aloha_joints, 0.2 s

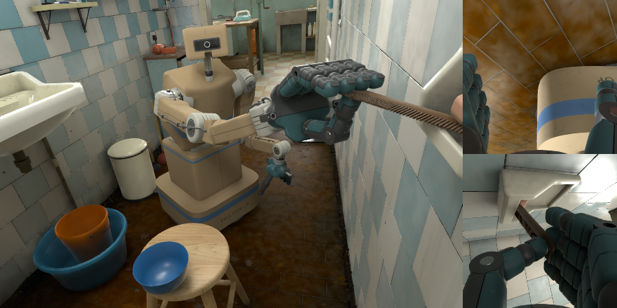R joints 109 34 31 -71 -13 81, 1064 -366 991, 88 -24 41, -38 16 91, 0, tips 0 -3 172, 43 18 184, 14 18 184, -14 18 184, -43 18 184. L joints 10 4 117 5 -115 95, 324 242 177, -26 0 -96, 0 -100 0, 156, tips 0 97 180, 43 -93 183, 14 -93 183, -14 -93 183, -43 -93 183. Torso joints 23. Camera 1280 -767 1142, -70 54 -47, 65 76 -10
[0.171, 0.078, 2.049, 0.082, -2.007, 1.658, 1.00, 0.000, 0.097, 0.180, 0.043, -0.093, 0.183, 0.014, -0.093, 0.183, -0.014, -0.093, 0.183, -0.043, -0.093, 0.183, 1.898, 0.587, 0.534, -1.238, -0.228, 1.406, 0.00, 0.000, -0.003, 0.172, 0.043, 0.018, 0.184, 0.014, 0.018, 0.184, -0.014, 0.018, 0.184, -0.043, 0.018, 0.184, 0.023]

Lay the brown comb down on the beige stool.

[0.171, 0.078, 2.048, 0.082, -2.007, 1.658, 1.00, 0.000, 0.097, 0.180, 0.043, -0.093, 0.183, 0.014, -0.093, 0.183, -0.014, -0.093, 0.183, -0.043, -0.093, 0.183, 1.906, 0.580, 0.499, -1.463, -0.236, 1.645, 0.00, 0.000, 0.012, 0.163, 0.043, 0.008, 0.181, 0.014, 0.008, 0.181, -0.014, 0.008, 0.181, -0.043, 0.008, 0.181, 0.023]
